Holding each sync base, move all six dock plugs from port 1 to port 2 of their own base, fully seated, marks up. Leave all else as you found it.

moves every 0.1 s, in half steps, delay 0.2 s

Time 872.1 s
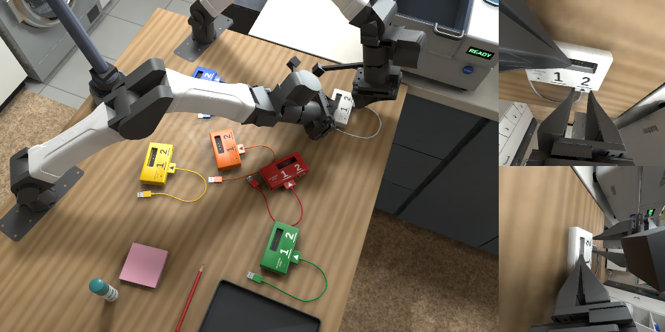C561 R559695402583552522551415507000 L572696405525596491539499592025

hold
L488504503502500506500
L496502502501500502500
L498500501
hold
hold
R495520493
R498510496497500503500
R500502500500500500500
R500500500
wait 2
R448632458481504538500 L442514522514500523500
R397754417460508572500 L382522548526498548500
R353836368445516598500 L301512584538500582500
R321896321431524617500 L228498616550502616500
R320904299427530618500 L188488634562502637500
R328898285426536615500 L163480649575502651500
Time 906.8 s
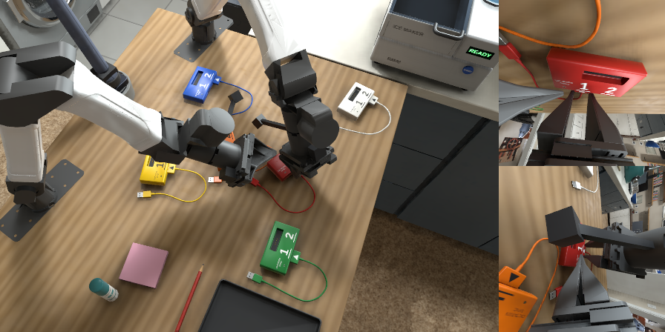C561 R519687362585553498552416487000 L533696355527589465580499560025

hold
hold
R488490498 L501472497493496494517
hold
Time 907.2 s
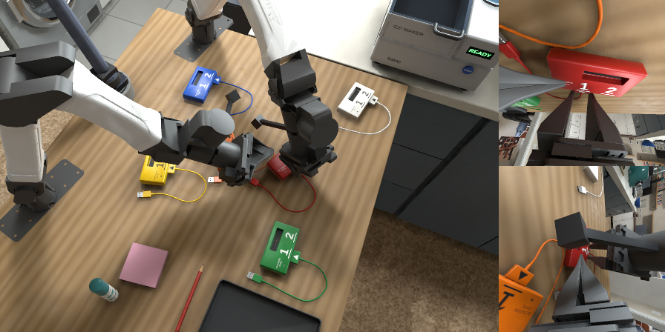C561 R518688364584555501554417488000 L534696355528589465579499561025

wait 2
R492492497 L503470497496496495500
R509500490499504503500 L512466502504494500500
R525506483499510503500 L518460508514490507500
R540500481501512497500 L519462505521486515500
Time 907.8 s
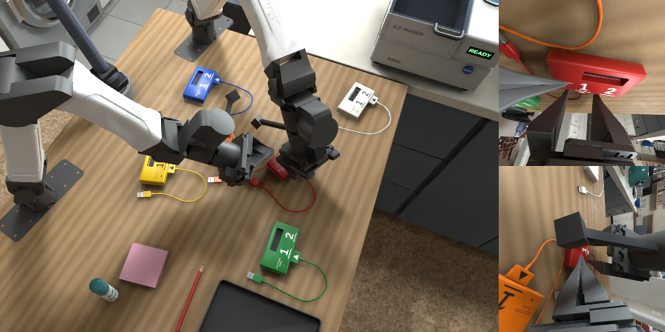C561 R518688364584555501554417488000 L534696355528589465579499561042

R551492483501512493500 L512484502524486521500
R545496484503510492500 L498520522530486525500
hold
hold
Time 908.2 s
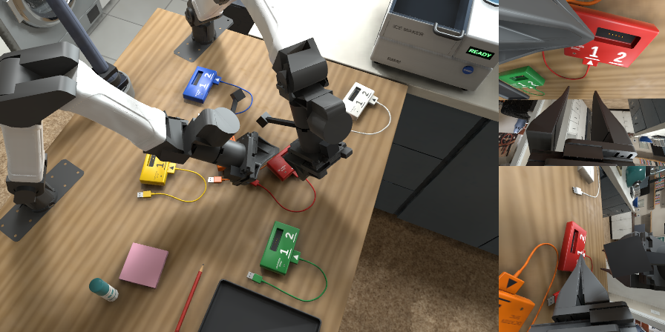C561 R522687363584553500553416487000 L538686350529589465577500564042

hold
hold
hold
L502510504
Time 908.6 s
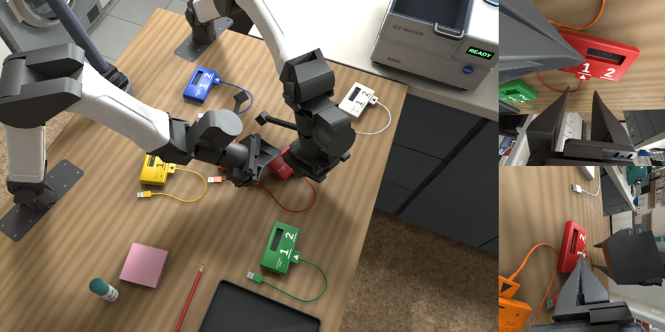C561 R523688363584554499553416486000 L535690355522595477576498565042

hold
hold
hold
R532498489498504490500 L496500484491502499500
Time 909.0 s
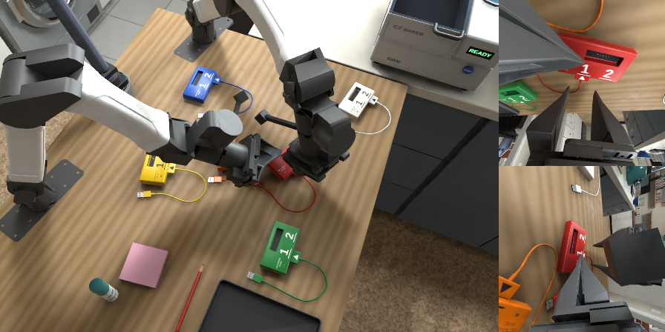C561 R523688363584554499553416486000 L535690355522595477575498566042

R541506490495502489500 L490492471481506495500
R541522490494502490500 L484502472
R531536492493502494500 L481510484484506498500
R516540491493502499500 L483504485487504499500
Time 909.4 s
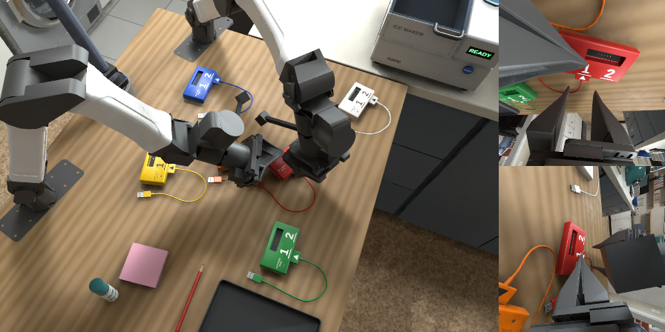C561 R525688363585553499552416486000 L535692354522595476576499565042

R504538490493502503500 L489496483488504498460
R492540486493502509500 L492488481488504498460
R479554485492504518500 L491484484491504499472
R465572482492504527500
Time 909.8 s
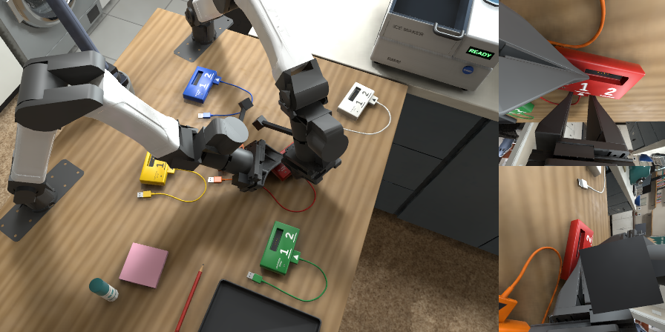C561 R525693363584554499553416487000 L533697355521595476576499565025

R453588480490504534500 L492482486
R450592479491504536500
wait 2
R356694477480496584500 L538458445473498483500
R264782478474486625500 L582430406451494466500
R195824489472476654500 L623388368429490449500
R152842495472470669500 L642362345417490439500
R192820477472480654500 L592412393445496462500
R261778464472490626500 L522474469488502492500
R359682471481496581500 L460518549527504519500
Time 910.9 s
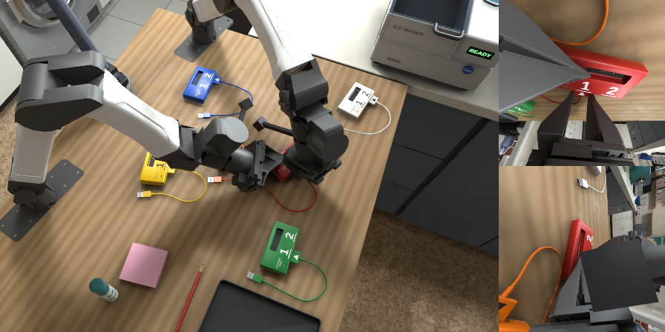C561 R524696364583556500556418489000 L536697353525593472575499566025

R443598482491502541500 L434546581544506529500
R458582487491502532500 L442544574539506527500
R457582490491500532500
hold
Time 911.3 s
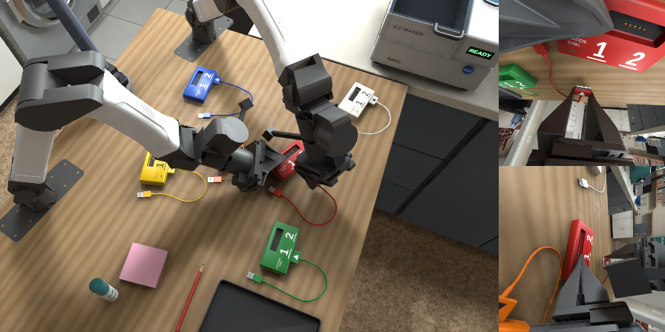C561 R524695363583556499555418488000 L540692348530589465575501566025

hold
hold
hold
hold
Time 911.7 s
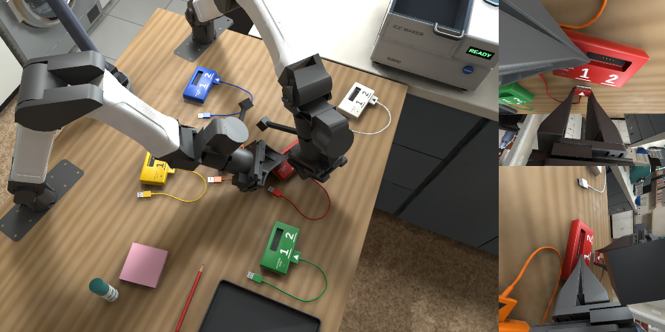C561 R525694363584554499554417488000 L536694354524593473576499565025

hold
R481524495493500516500 L506496504496502502500
R507470501496500500500 L519480510491502499500
R515480511498502501500 L527480519490502497500
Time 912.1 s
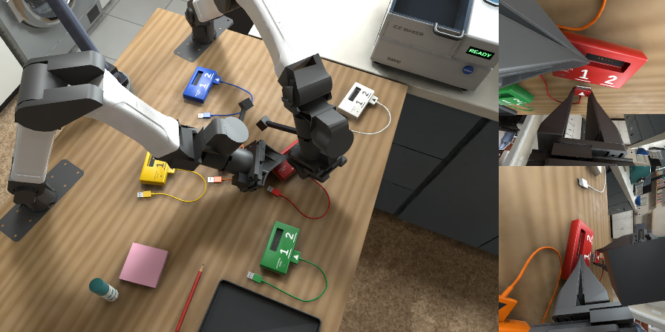C561 R525694363584554499554417488000 L536694354524593474576499565025

R520502522500506504500 L534484525490504497500
R530504531502506499500 L537480528490504497500
R536508535504508494500 L536474520
R520534522504508498500 L527470508
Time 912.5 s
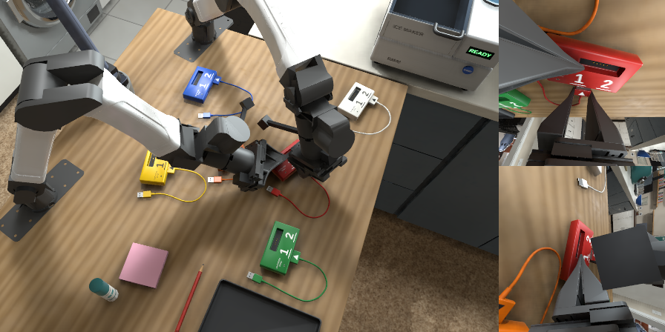C561 R526693364584555499554417488000 L538696357523594475575499566025

R500554504500508506500 L517470499
R490556491497508510500
R481558486495506515500
R468576479491504525500 L506470493490504497500
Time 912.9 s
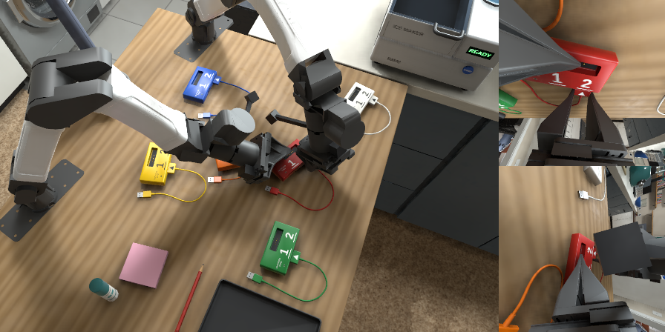C561 R529694368584554499553416486000 L542697360523594474575499566025

R456594471488504533500
R453598470487504536500
hold
hold
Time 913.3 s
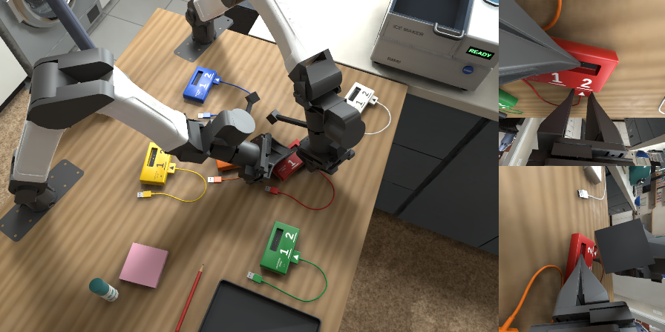C561 R529694368584554498553416486000 L542697360523594474576500565025

R433624469484504545500 L499482503496498502500
R418646462481504553500 L491492510502496504500
R415650461480504556500 L490494513
R415650461 L488496513504494505500
L481500523507496508500
R418644462481504553500 L474504532512496513500
R434620466484504545500 L474504532
R450594473487504536500
R454588473488504533500
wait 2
R429624464483504548500 L474506532513500512500
R406658454477504561500 L471508534
R376690445475504575500 L467518540521500513500
R347722437469504588500 L462522546528500515500
R311754424463504606500 L460506551522504517500
R275784410458504623500 L456494557519506520500
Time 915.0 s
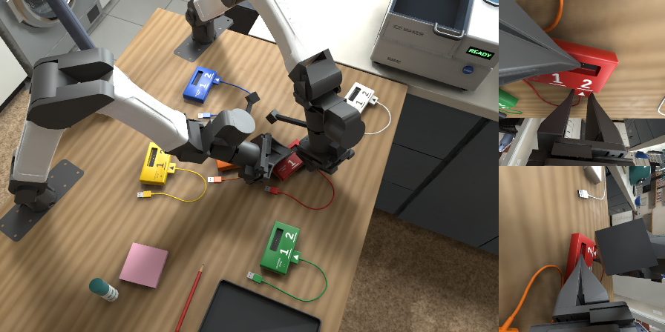C561 R529695367584554498554417487000 L541697360523594474576500565025

R241810394451506639500 L443512573532504526500
R210830379445510650500 L422530599549502534500
R201838350438518655500 L383524636564504551500
R203838323432526655500 L347512679580506569500
R206834300427534653500 L320508716600504580500
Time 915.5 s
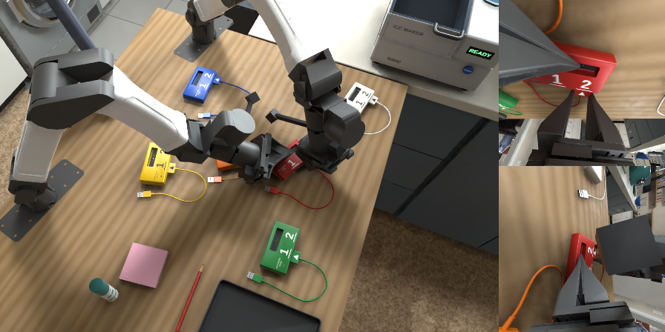C561 R528697367583556498555418488000 L540697361521595476576499565025

R211828285423540650500 L301506742616504589500
R213818285424540648500 L304498738612504588500
R220812297427538644500 L314496721601504584500
R255788350443524629500 L375504648568504556500
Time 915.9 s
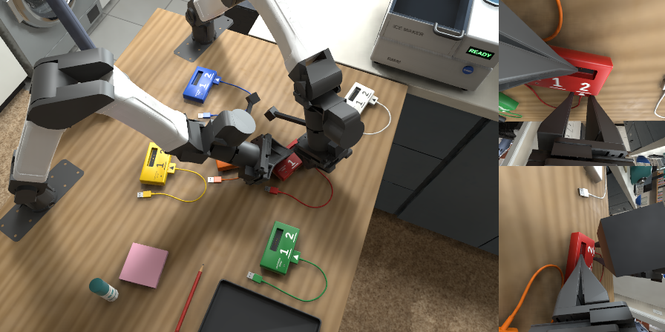C561 R527699366582558496557419488000 L539698363519596479576499565025

R301748409460510607500 L439510568535502527500
R376666456477502570500 L480502521512502508500
R443598489489498537500 L510494487496500495500
R456582494491498530500 L515492483493500494500
R454586493491498530500 L515494483
L511494485
L510494487496502495500
R452594487
hold
R447600487489500537500 L511492485494502496500
R426626489487496547500 L521484472487500490500
R406652491485492558500 L532476461481498486500
R401658491484492561500 L535474458481498484500
R405648489485494558500 L532474461
R437604489490496539500 L516484476490500491500
R466558490493500520500 L501492493497500497500
R472548490495500515500 L498494496497500499500
R473546492
hold
L500494496497500499500
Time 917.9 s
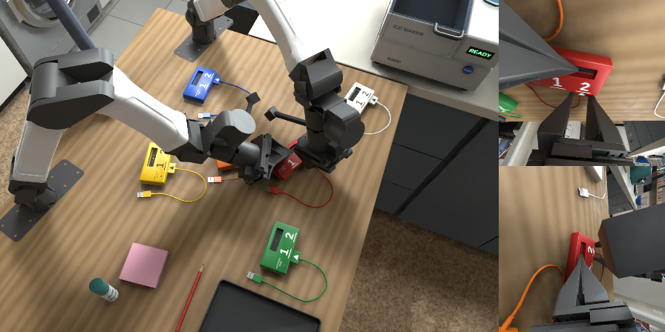C561 R529695368584554498554417486000 L540697362520595477576499565025

hold
R474542495 L500494496497500499517
R488502498498500505500
R501460502501500497500 L500488496
R488454503499502498500 L503456497495500498500
R473452502499500503500 L504424500494496496500
